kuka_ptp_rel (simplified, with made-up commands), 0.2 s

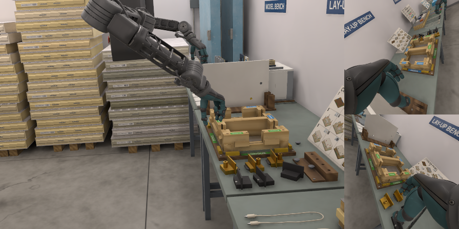R joints 64 123 -105 125 122 -23 -62, 264 -479 246, 2 0 -100, 86 51 2, 54, tips 15 12 124, 24 82 125, 6 81 125, -10 40 66. L joints 66 95 -77 125 102 -45 -27, 411 334 344, 0 0 -100, -64 77 0, 53, tips 15 -13 124, 23 -80 125, 6 -81 126, -10 -40 66. Torso joints 547. Base. Camera -64 -1670 657, 14 94 -30, 98 -16 -6

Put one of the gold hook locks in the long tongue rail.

R: PTP_REL {A1 -1.27, A2 -6.79, A3 1.18, A4 -6.53, A5 -1.62, A6 3.31, A7 4.61}
R: GRIP(54.5)
L: GRIP(52.4)
